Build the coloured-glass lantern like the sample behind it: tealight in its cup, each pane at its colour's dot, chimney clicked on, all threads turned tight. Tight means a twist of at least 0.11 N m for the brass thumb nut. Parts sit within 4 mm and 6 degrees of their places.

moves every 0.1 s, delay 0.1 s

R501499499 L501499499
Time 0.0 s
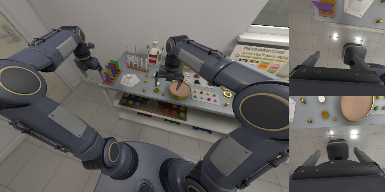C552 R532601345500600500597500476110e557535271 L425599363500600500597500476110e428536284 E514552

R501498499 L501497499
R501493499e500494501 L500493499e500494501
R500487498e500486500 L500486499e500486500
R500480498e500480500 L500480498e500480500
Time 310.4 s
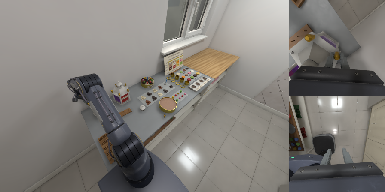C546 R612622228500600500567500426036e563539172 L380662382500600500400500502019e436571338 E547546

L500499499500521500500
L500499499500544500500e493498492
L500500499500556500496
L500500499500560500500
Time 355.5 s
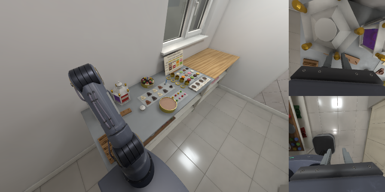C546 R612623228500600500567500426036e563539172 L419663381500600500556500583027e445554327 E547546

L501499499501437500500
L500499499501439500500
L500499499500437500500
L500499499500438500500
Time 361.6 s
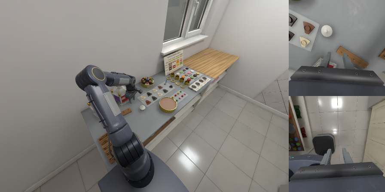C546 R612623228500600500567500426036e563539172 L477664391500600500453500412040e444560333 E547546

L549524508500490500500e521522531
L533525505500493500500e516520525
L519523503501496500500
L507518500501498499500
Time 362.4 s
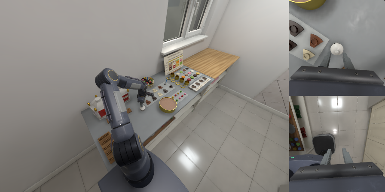C546 R612623228500600500567500426036e563539172 L496679394500600500465500406040e453572349 E547546

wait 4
L499499499
hold
hold
hold
L500503499
L500508499
L500514499
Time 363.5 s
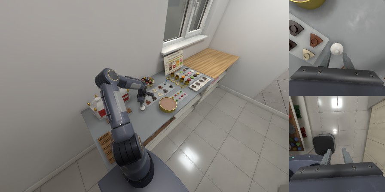C546 R612623228500600500567500426036e563539172 L495679394500600500465500406040e453572349 E547546

L499517499
L500515499
L500510499500499500500
L500504499
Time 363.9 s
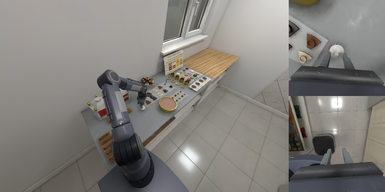C546 R612623228500600500567500426036e563539172 L495686394500600500465500406040e454576351 E547546

hold
L500500499
hold
L500499499500500500460
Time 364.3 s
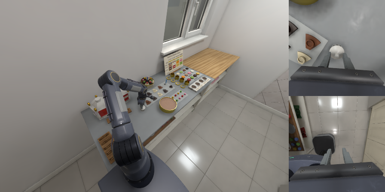C546 R612623228500600500567500426036e563539172 L496687394500600500466500406040e454577352 E547546

hold
hold
hold
hold
hold
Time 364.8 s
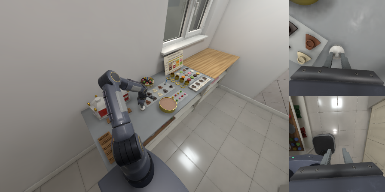C546 R612623228500600500567500426036e563539172 L496687394500600500466500406019e454577352 E547546

L499499499
hold
hold
L500492499
L498483499
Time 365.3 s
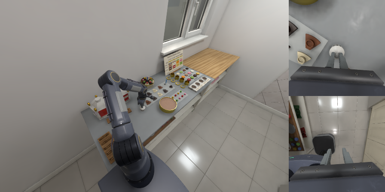C546 R612623228500600500567500426036e563539172 L495687394500600500466500406015e454577352 E547546

L489470498500497500500
L477461497500493500500
L461457496500489500500e482471469
L449460495500487500500e480473466
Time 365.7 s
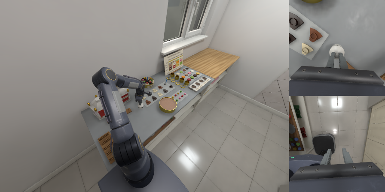C546 R612623228500600500567500426036e563539172 L490674394500600500472500404015e452569346 E547546

L440462495500484500500
L440465495500482500500
L438466495500480500500
L438466495500480500500
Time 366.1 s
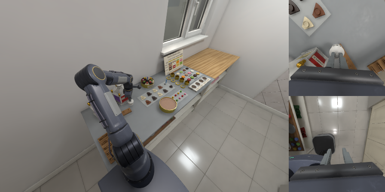C546 R612622228500600500567500426036e563539172 L469661393500600500491500400015e445558332 E547546

L439466494500480500500
L439466494499479500500
L438466494499479500500
L440467495500480500500
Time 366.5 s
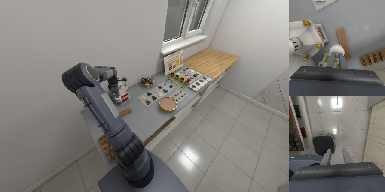C546 R612623228500600500567500426036e563539172 L440645391501600500524500403015e444551322 E547546

L439466495500481501500e492500491
L439467495500483501500
L441471495500485500500
L444477495500487500500
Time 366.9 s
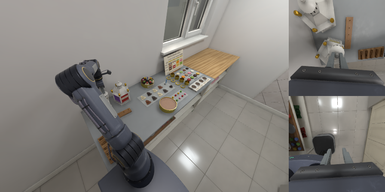C546 R612622228500600500567500426036e563539172 L415631389500600500548500413015e441551318 E547546

L459493496500491500500
L474507497500495501500
L487512498500497501500
L495511499
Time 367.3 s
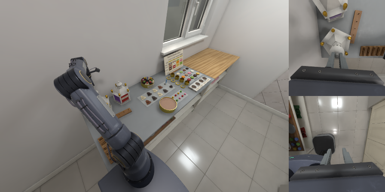C546 R612622228500600500567500426036e563539172 L400630388500600500558500419015e436556320 E547546

L500506499
hold
hold
L501499499
hold
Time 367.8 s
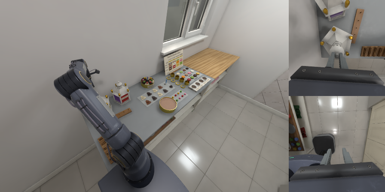C546 R612622228500600500567500426036e563539172 L400632388500600500559500419015e435557320 E547546

hold
L502499499
hold
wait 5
L499505499
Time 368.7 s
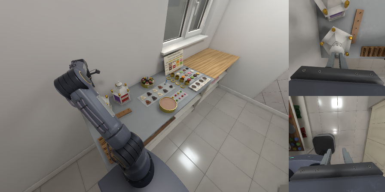C546 R612622228500600500567500426036e563539172 L400632388500600500559500419015e435556320 E547546

L499510498
L499514497
L499513497
L499512498
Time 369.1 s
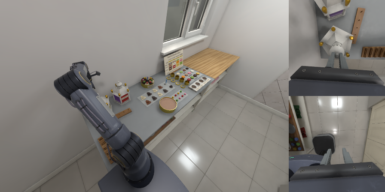C546 R612622228500600500567500426036e563539172 L400637388500600500559500419015e434557320 E547546

L500509499
L501505499
hold
hold
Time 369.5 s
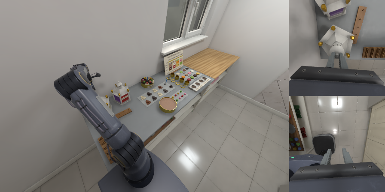C546 R612623228500600500567500426036e563539173 L399639388499600500559501419015e434558321 E547546

hold
L502498500
L503492501
L502486501
L501484500
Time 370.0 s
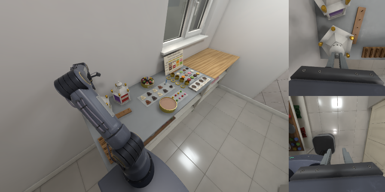C546 R612622228500600500567500426036e563539172 L400637388500600500559500419015e434558320 E547546

L501488499
hold
hold
hold
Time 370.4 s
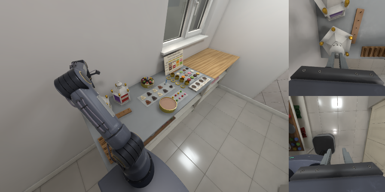C546 R612622228500600500567500426036e563539172 L400634388500600500559500419015e435556320 E547546

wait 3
L499504499
L499508498499500501500
L499511498499500502500
L500511498
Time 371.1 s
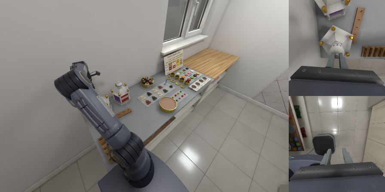C546 R612622228500600500567500426036e563539172 L399636387499600499559500419015e435557321 E547546

L500509499
L500507499
hold
hold
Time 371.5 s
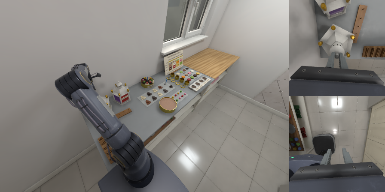C546 R612622228500600500567500426036e563539172 L399639387498600499559501419015e434558321 E547546

L502504500
hold
L502503500
L503497500e498500498
L503491501
L502485500
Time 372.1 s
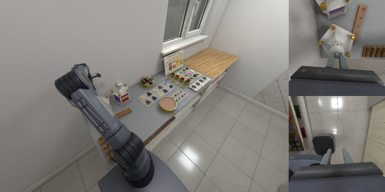C546 R612623228500600500567500426036e563539172 L399639387498600499559501419015e434558321 E547546

L502483499
L501488499
hold
hold
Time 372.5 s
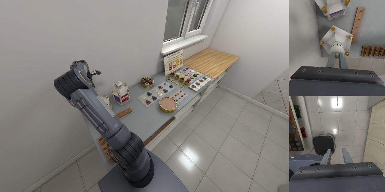C546 R612622228500600500567500426036e563539172 L400634387498600499559500419015e435556320 E547546

hold
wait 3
L500503499498500503500
L500508499497500505500
L500511499497500505500
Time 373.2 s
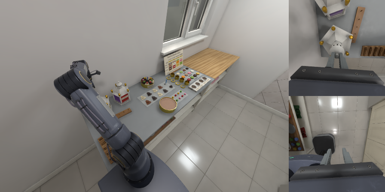C546 R612622228500600500567500426036e563539172 L400634387497600498559500419015e435557320 E547546

L499511499498500504500
L499510499499500503500
L501507499
L501504499
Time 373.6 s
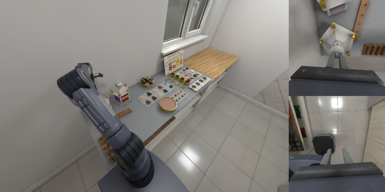C546 R612622228500600500567500426036e563539172 L399639387491599495559501419015e436557322 E547546

hold
hold
L502504499
L502503499
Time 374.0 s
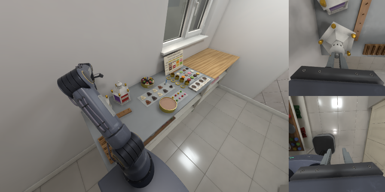C546 R612623228500600500567500426036e563539172 L399639388490599495559502419015e436557323 E547546

L502500499
L503496500
L504493501499500501500
L505492502498500502500
hold
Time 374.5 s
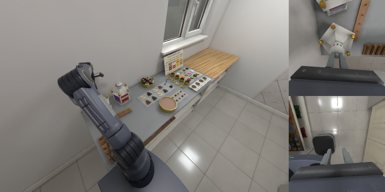C546 R612622228500600500567500426036e563539172 L400638388489599494559501419015e436557322 E547546

L501498500
hold
hold
hold
hold
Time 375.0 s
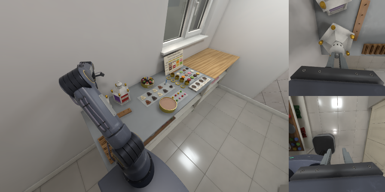C546 R612622228500600500567500426036e563539172 L401637388489599493559501419015e437557323 E547546

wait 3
L500502499500500501500
L500505499500500502500
L500507499
L500506499501500501500
L500503499
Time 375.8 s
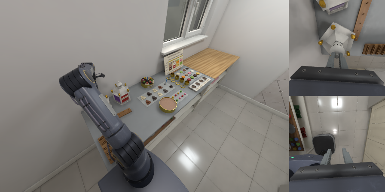C546 R612622228500600500567500426036e563539172 L400639388487599493559502419015e437557323 E547546

hold
hold
L500501499
L500503499
L500505499
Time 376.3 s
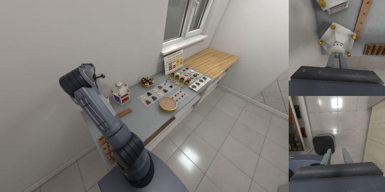C546 R612622228500600500567500426036e563539172 L400640388487599494559503419015e437557323 E547546

L501506499
L501508499
L501511499
L500513499
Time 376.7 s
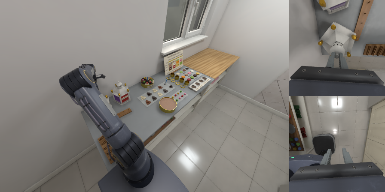C546 R612623228500600500567500426036e563539173 L400641388486599494559503419015e436557324 E547546

L500515499
L500518499
L501519499
L500519499
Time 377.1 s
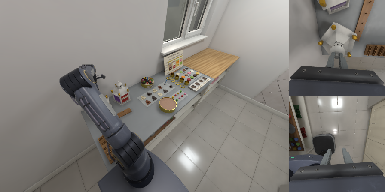C546 R612623228500600500567500426036e563539173 L400642389486599494559504419015e436558324 E547546

L500521499
L499501501499500499500
L500501500
hold
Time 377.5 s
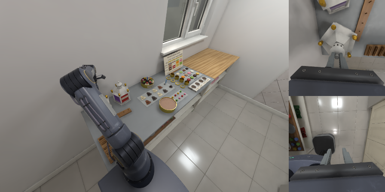C546 R612623228500600500567500426036e563539173 L400642389486599494559504419015e436558325 E547546

hold
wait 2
L500499499
L500498499
L500497499
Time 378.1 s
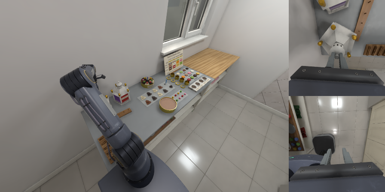C546 R612622228500600500567500426036e563539172 L400642388486599494559503419014e437558324 E547546

hold
L500497499500501500500
hold
hold
L500499499500500500500
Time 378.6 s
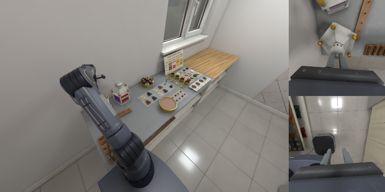C546 R612622228500600500567500426036e563539172 L400642388486599494558503419015e437557324 E547546

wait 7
L500499499500500500521
hold
hold
hold
hold
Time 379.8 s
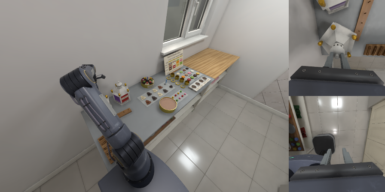C546 R612622228500600500567500426036e563539172 L400642388486599494558503419030e437557324 E547546

hold
hold
L501495499
L501487499
L500476496
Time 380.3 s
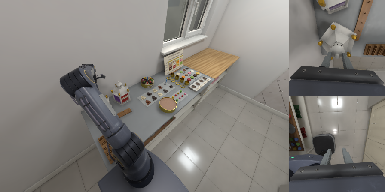C546 R612622228500600500567500426036e563539172 L400641388486599493558503419036e437557324 E547546

L498467492
L493468477
L487475458
L482486442
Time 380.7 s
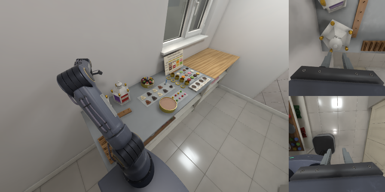C546 R612622228500600500567500426036e563539172 L398629382486599494558503419036e440552320 E547546

L480493437
L481498440e522481483
L483500444e522486490
L488499459e515492495
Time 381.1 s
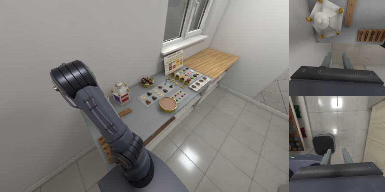C546 R612623228500600500567500426036e563539172 L390627358486599494558503419036e448543309 E547546

L491499472e509496498
L495499485
L499500494
L500500498499500500500
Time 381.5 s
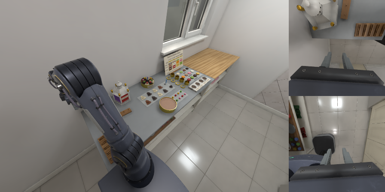C546 R612622228500600500567500426036e563539172 L387627348486599494558503419036e453540308 E547546

hold
hold
L500499500
hold
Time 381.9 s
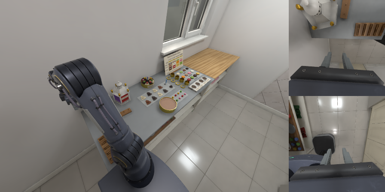C546 R612622228500600500567500426036e563539172 L387627348486599493558502419036e453540308 E547546

hold
hold
hold
hold
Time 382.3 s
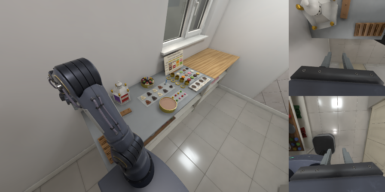C546 R612622228500600500567500426036e563539172 L387627348486599493558502419036e453540308 E547546

hold
hold
hold
hold
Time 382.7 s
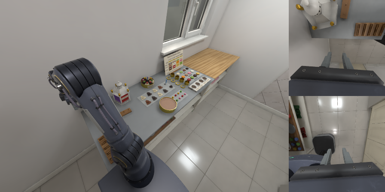C546 R612622228500600500567500426036e563539172 L387627348486599493558502419036e453540308 E547546

done
